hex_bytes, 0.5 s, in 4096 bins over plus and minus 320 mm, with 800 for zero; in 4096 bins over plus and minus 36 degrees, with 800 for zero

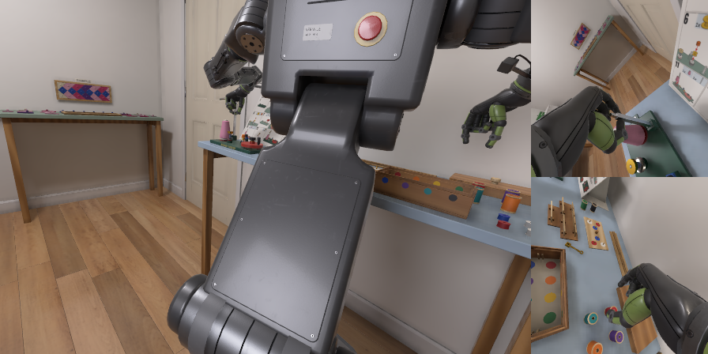R 582 40 657, 0 100 0, -11 0 99, 33, tips 16 14 124, 15 80 125, 6 44 74, -10 40 66, -21 40 59. L -157 63 1256, -17 98 -9, 71 6 -70, 0, tips 18 -35 106, 19 -55 108, 7 -44 63, -10 -43 56, -22 -42 51. Base. Camera 1005, 3 28 96, 100 -9 0

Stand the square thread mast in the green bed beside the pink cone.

800800800800800800A7C800800800800800800800800800800800800800800800809803834800800800FFA800800800800800800800800800800800800800800800800800800
